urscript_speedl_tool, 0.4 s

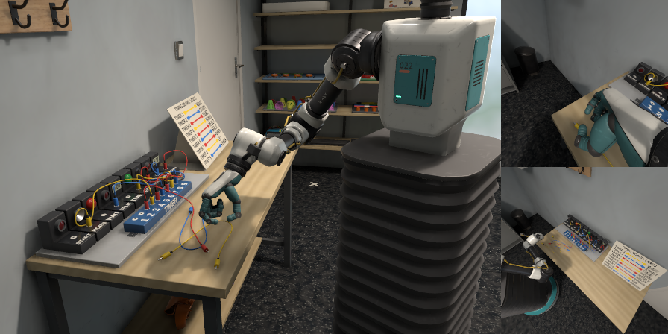R -82 474 892, 13 92 -38, -95 1 -31, 12, tips 17 28 106, 17 66 108, 7 44 74, -10 40 66, -21 39 59. Base. Camera 1307, -1 34 94, 100 3 0

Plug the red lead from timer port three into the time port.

speedl(in_tool([-0.008, 0.003, -0.001, 0.00, 0.00, 0.00]), a=5)
rq_move(225)
set_thumb([0.000, 0.000, 0.000])
set_index([0.000, 0.000, 0.000])
set_middle([0.000, 0.000, 0.000])
set_ring([0.000, 0.000, 0.000])
set_little([0.000, 0.000, 0.000])
set_base([-0.015, -0.155, -0.008])
